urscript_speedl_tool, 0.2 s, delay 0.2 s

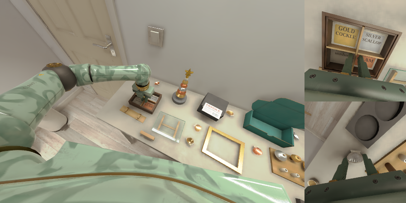R 754 531 -193, 7 100 1, -48 2 88, 41. L -49 516 350, 0 100 -1, 89 0 -45, 16. Base. Camera 552, 0 84 55, 100 0 0

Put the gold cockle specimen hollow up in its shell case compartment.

speedl(in_tool([0.004, 0.145, -0.122, 0.00, 0.00, -0.57]), a=5) # right
rq_move(166) # right
speedl(in_tool([-0.028, 0.106, -0.072, -0.02, -0.02, 0.97]), a=5) # left
rq_move(205) # left
set_base([0.000, 0.000, 0.00])
